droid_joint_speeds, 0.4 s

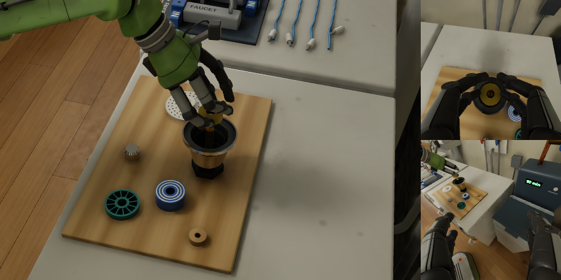R joints 4 9 43 84 95 -129 102, 590 -51 267, 36 70 -61, 85 -52 -10, 126, tips 18 -74 147, 18 74 147, -18 74 147, -18 -74 147. L joints 26 -16 85 41 25 -87 115, 604 449 163, 56 27 -79, 44 -90 0, 13, tips 18 17 143, 18 -12 142, -18 -26 146, -18 25 146. Torso joints 735. Base. Camera 944 -181 807, -34 61 -71, 85 53 5

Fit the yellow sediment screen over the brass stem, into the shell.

[0.00, 0.00, 0.00, 0.00, 0.00, 0.00, 0.00, 0.00, 0.000, 0.000, 0.000, 0.000, 0.000, 0.000, 0.000, 0.000, 0.000, 0.000, 0.000, 0.000, 0.00, 0.00, -0.05, -0.01, -0.02, 0.06, -0.02, 0.90, 0.000, 0.000, 0.000, 0.000, 0.000, 0.000, 0.000, 0.000, 0.000, 0.000, 0.000, 0.000, 0.000, 0.000, 0.000, 0.000]
